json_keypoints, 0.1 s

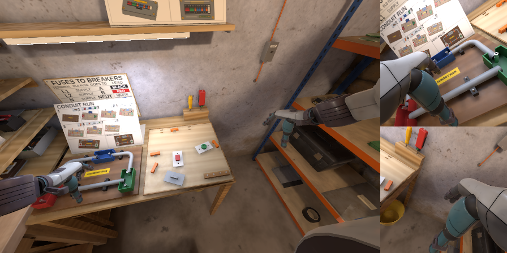R 500 -481 1064, 0 0 -100, 100 0 0, 119, tips 21 -14 152, 30 130 154, 6 130 155. L 430 429 940, 0 0 -100, -100 -7 0, 85, tips 21 13 152, 22 -130 153, 9 -55 93. Base. Head -8 45. Camera 140 -11 1526, 70 -10 -71, -14 -99 0
{"right": {"points": [500.4, -480.7, 1184.0, 430.9, -480.7, 1064.0, 569.9, -480.7, 1064.0], "thumb": [21.3, -13.5, 151.9], "index": [30.0, 129.6, 153.6], "middle": [5.7, 130.3, 154.5]}, "left": {"points": [430.5, 429.3, 1060.1, 378.1, 426.0, 940.1, 482.8, 432.8, 940.1], "thumb": [21.3, 13.2, 152.0], "index": [22.0, -129.6, 152.8], "middle": [8.5, -54.7, 93.1]}, "base": [0.0, 0.0, 0.000], "head": [-0.136, 0.784]}

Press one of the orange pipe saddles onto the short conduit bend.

{"right": {"points": [500.4, -480.7, 1184.0, 431.0, -480.6, 1064.0, 570.0, -480.6, 1064.0]}, "left": {"points": [433.3, 415.7, 1066.7, 386.2, 413.3, 946.7, 480.4, 418.2, 946.7], "thumb": [21.3, 3.3, 153.1], "index": [21.4, -123.9, 154.3], "middle": [8.6, -54.6, 92.8]}, "base": [-0.1, 0.2, 0.000]}
